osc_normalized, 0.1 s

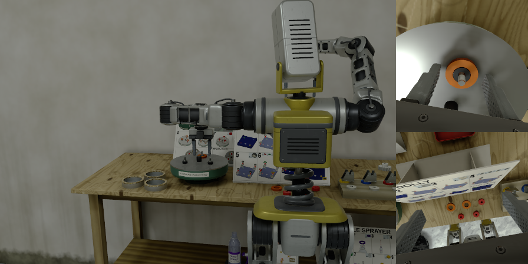R 478 -42 382, 1 0 -100, 0 -100 0, 110. L 468 407 109, 0 0 -100, -1 -100 0, 60. Base. Camera -1278 116 594, 96 17 -21, 17 -99 -3

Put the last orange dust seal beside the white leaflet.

[0.000, 0.000, 0.000, 0.000, 0.000, 0.000, -1.00, -0.001, 0.000, -0.015, 0.000, 0.000, 0.000, -0.09, 0.000, 0.000, 0.000]
